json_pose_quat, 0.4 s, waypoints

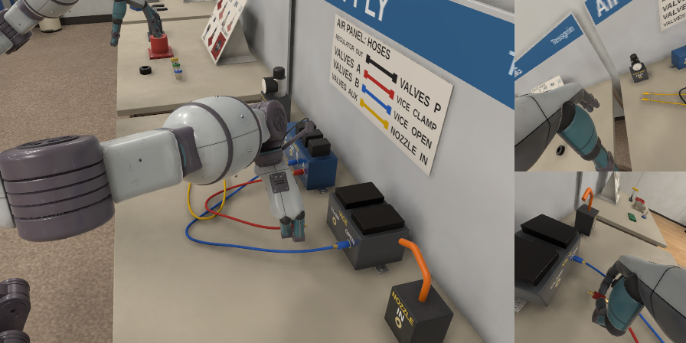R 854 -372 37, 19 13 -97, -24 -96 -17, 0, tips 26 43 133, 28 70 135, 9 56 79. L 678 380 280, 1 0 -100, -97 -25 -1, 119, tips 21 14 152, 30 -130 154, 6 -130 154. Base. Camera 515 -1001 678, 31 77 -56, 92 -38 -1
{"right": {"position": [0.854, -0.372, 0.037], "rotation": [0.076, -0.985, 0.126, -0.085], "gripper": 0.000, "thumb": [0.026, 0.043, 0.133], "index": [0.028, 0.070, 0.135], "middle": [0.009, 0.056, 0.079]}, "left": {"position": [0.678, 0.380, 0.280], "rotation": [0.002, -0.790, 0.613, -0.003], "gripper": 0.119, "thumb": [0.021, 0.014, 0.152], "index": [0.030, -0.130, 0.154], "middle": [0.006, -0.130, 0.154]}, "base": [0.000, 0.000, 0.000]}

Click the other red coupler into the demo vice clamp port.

{"right": {"position": [0.902, -0.382, 0.033], "rotation": [0.081, -0.991, 0.064, -0.080], "thumb": [0.028, 0.057, 0.127], "index": [0.030, 0.056, 0.127]}}
